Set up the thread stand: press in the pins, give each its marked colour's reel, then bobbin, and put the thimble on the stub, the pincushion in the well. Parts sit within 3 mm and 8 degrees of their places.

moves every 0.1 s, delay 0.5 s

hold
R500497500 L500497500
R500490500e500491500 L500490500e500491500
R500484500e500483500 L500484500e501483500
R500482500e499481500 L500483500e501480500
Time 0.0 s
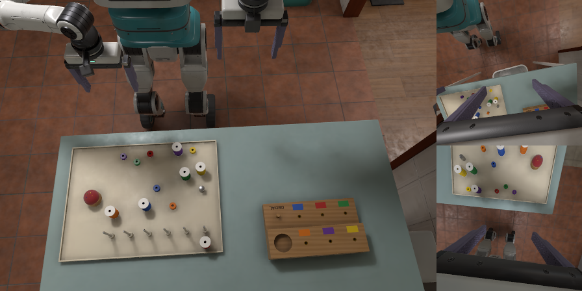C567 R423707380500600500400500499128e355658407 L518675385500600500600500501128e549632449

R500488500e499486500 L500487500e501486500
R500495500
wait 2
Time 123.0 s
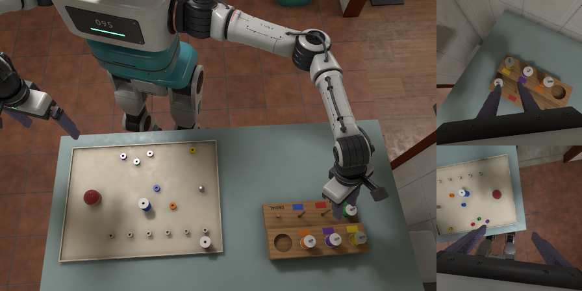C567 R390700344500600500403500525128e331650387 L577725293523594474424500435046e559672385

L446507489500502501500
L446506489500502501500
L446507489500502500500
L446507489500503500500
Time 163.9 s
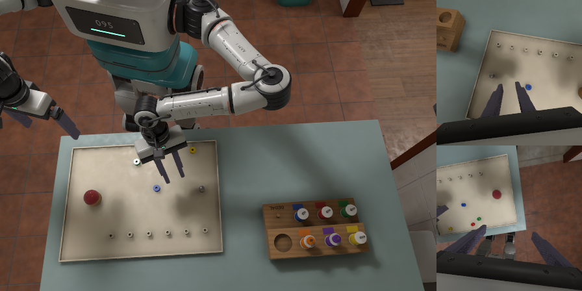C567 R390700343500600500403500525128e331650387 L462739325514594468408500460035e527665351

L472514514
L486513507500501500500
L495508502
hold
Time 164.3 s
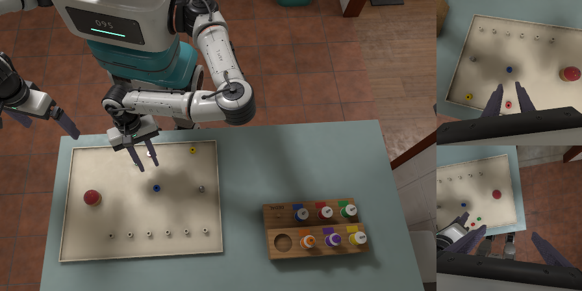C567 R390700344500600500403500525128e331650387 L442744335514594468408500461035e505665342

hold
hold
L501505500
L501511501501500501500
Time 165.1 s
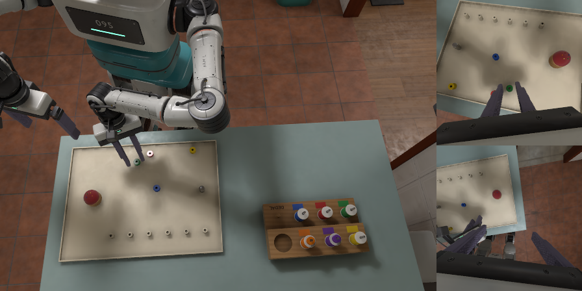C567 R390700344500600500403500525128e331650387 L434750339513594468408500462035e495669341

hold
L500500500500500500481
hold
hold
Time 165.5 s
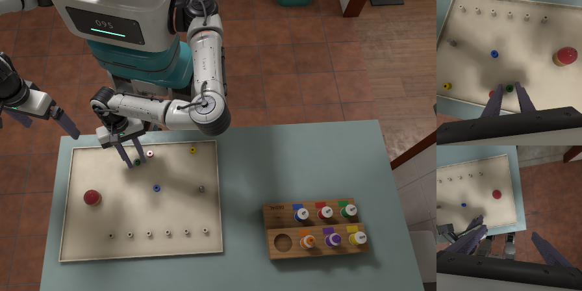C567 R390700344500600500403500525128e331650387 L434755339513594469408500462035e496672340

hold
hold
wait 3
L504492499
L511484497
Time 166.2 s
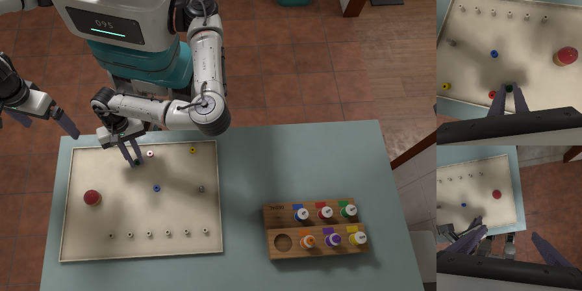C567 R390700344500600500403500525128e331650387 L434755339513594469408500462019e496672340

L526482493500499500500
L541485490500497500500e544488510
L550488487500497500500e552490516
L552491486500497499500e554494520
L553492487500496499500
L552492487500496499500
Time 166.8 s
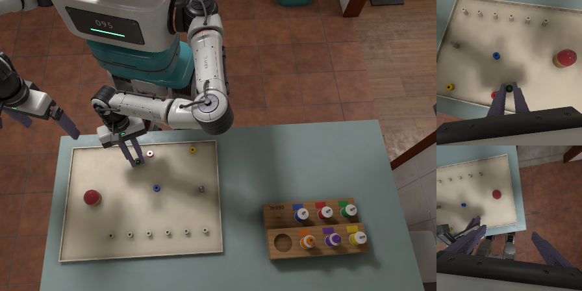C567 R390700344500600500403500525128e331650387 L438750338512594469408500462019e503669341

L552492487500497499500
L552492486500497499500
L553492486500497500500
L553492486500496500500
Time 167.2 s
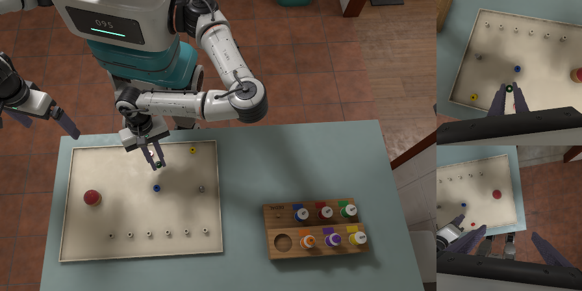C567 R390700343500600500403500525128e331650387 L459745333514594469410499457019e526666350

L552492486500496499500
L552492486499497499500
L552491486499497499500
L553491486500497499500
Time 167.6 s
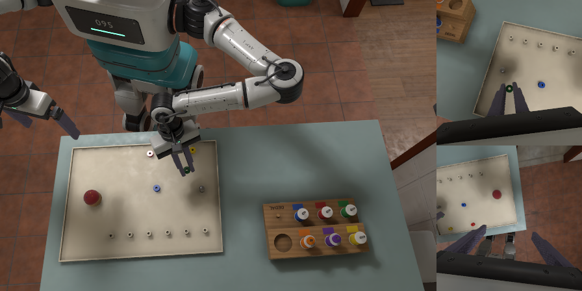C567 R390700344500600500403500525128e331650387 L482742327515594471412500453019e547669367

L552492486500497499500
L552492486500496499500
L552492487500496499500
L552492487500497500500
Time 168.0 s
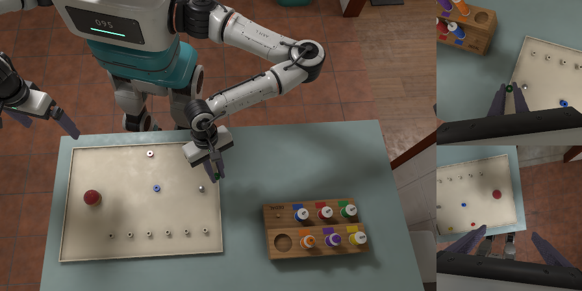C567 R390700344500600500403500525128e331650387 L508738320517594471414499448019e558673383

L552492486499497500500
L552492486499497499500
L552492487500497499500
L552492487500497499500
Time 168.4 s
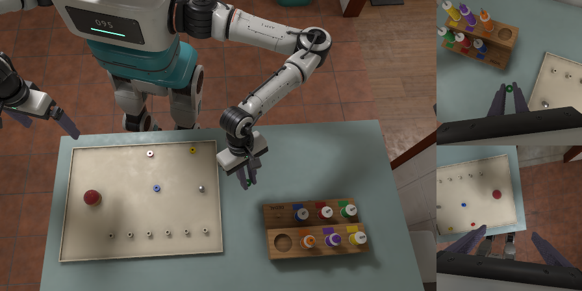C567 R390700344500600500403500525128e331650387 L528735315518594473417500444019e562676393

L552492486499497499500
L552492486499496499500
L552491486500496499500
L551492486500497499500
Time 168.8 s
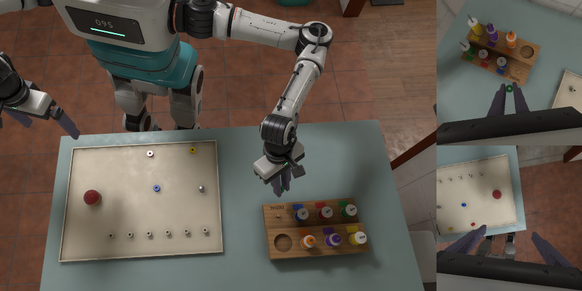C567 R390700344500600500403500525128e331650387 L551731309519594473419500441019e564676397

L549495486499497499500
Re500501500 L545498487499497499500e492491480
L530504491
L515507494
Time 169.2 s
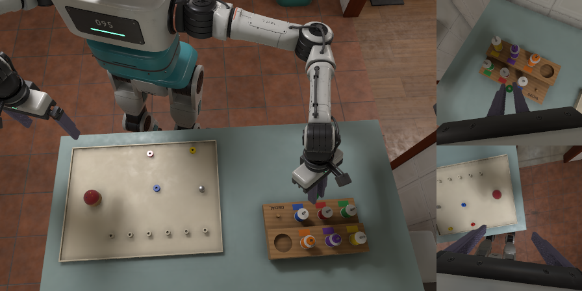C567 R390700344500600500403500525128e331650387 L574728303520595474423499437019e562675393

L505508498
hold
hold
hold
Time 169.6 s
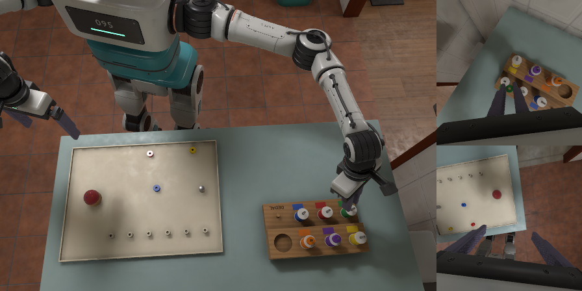C567 R390700343500600500403500525128e331650387 L595726298521595475425499433019e559672386

hold
hold
hold
L499500499
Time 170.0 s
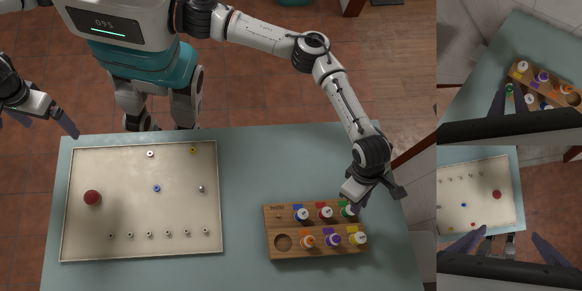C567 R390700344500600500403500525128e331650387 L597729297522594475425500433019e559673385

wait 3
L501502500500499499500
L501505501
L501506501
L501506500
L500506500
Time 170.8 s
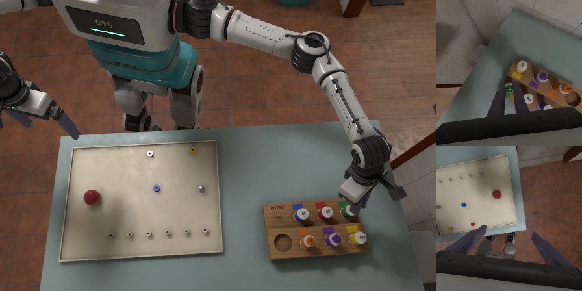C567 R390700344500600500403500525128e331650387 L597729297522594475425500433019e559672385

L500506500
L500504500
hold
hold
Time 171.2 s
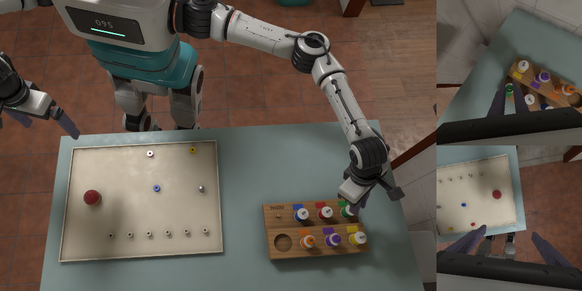C567 R390700344500600500403500525128e331650387 L597731297523594475426500433019e559673385

L500507500
L500514500
L500512500
L500505500500500500512
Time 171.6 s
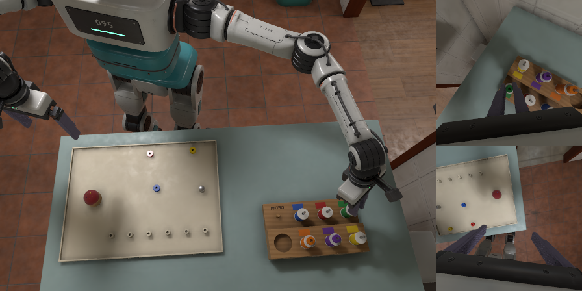C567 R390700344500600500403500525128e331650387 L597733297523594475426500433019e559673385

hold
hold
hold
hold
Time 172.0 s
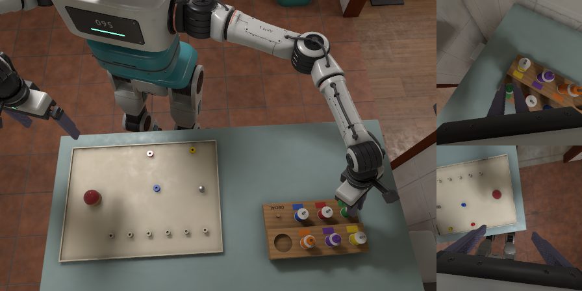C567 R390700343500600500403500525128e331650387 L597737297523594475426500433019e559674385

hold
hold
hold
hold
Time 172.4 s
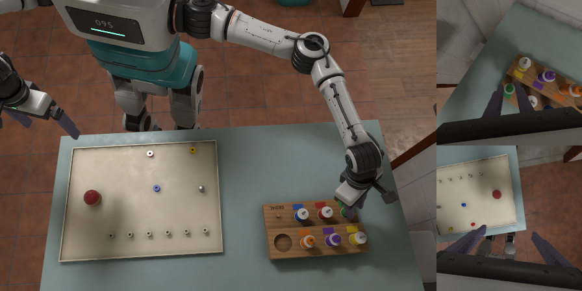C567 R390700344500600500403500525128e331650387 L597737297523594475426500433031e559674385

hold
L501489500
L499479501500500500504
L490475503
L481478506
L467485511500501500500
L454493515
L449499517
L448504517501501501500
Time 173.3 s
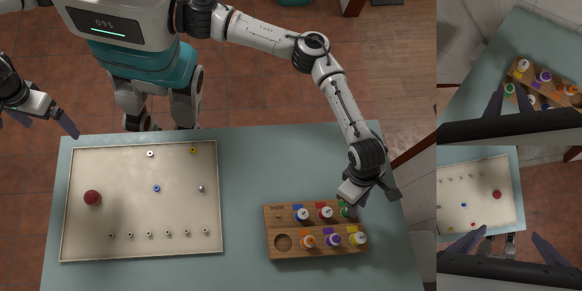C567 R390700343500600500403500525128e331650387 L595730297523594475426500433031e560673386

L448507517501501501500
L448508516
L448509517501501501500
L447509517
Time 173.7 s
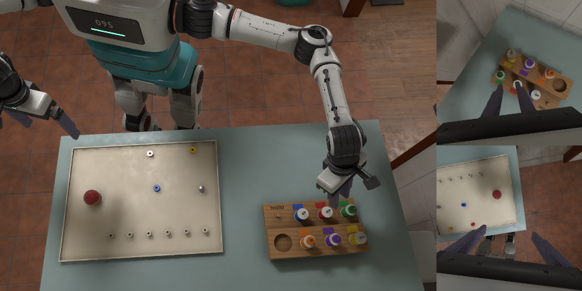C567 R390700344500600500403500525128e331650387 L575726304523594474425500434035e563676395

L447509517501501501500
L447509517
L448509517500501501500
L448508516
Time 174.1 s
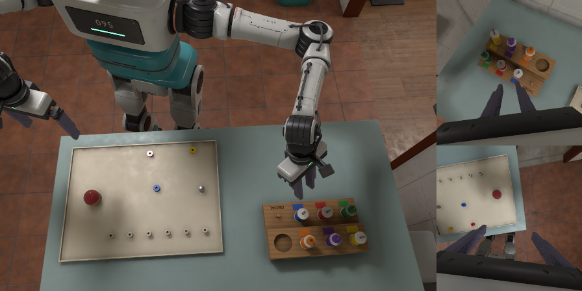C567 R390700344500600500403500525128e331650387 L555728311523594474424501435035e564677398

L448508517501501501500
Re500501500 L448508517e489489473
L448508516501501501500
L447507516
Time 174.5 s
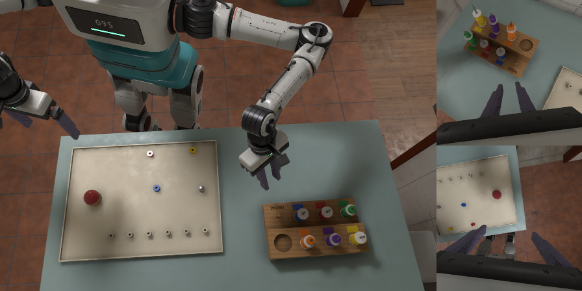C567 R390700344500600500403500525128e331650387 L532732318523594473424500435035e563676395

L447509518501501501500
L449508517500501501500
L449508516
L448508517500501501500e459487459
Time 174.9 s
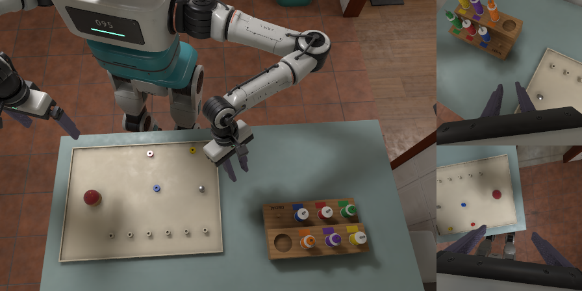C567 R390700344500600500403500525128e331650387 L510735325522594473423500436035e558672383

L448507517e454488461
L449507516
L449509516501501500500
L449510516
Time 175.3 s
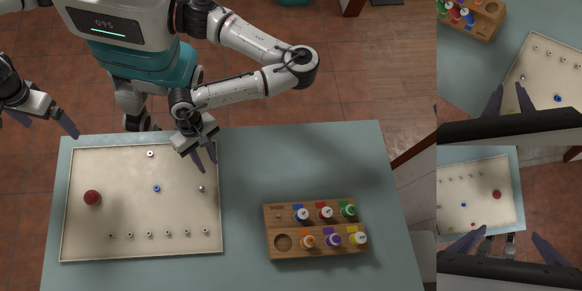C567 R390700344500600500403500525128e331650387 L487739333522594473422500437035e546667366

L451511516500501501500
L456512514
L470513510500501501500
L484512505
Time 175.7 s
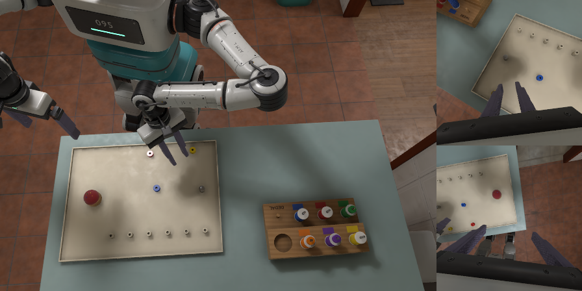C567 R390700343500600500403500525128e331650387 L462743341522594473421501438035e523664349

L494508502
hold
hold
hold
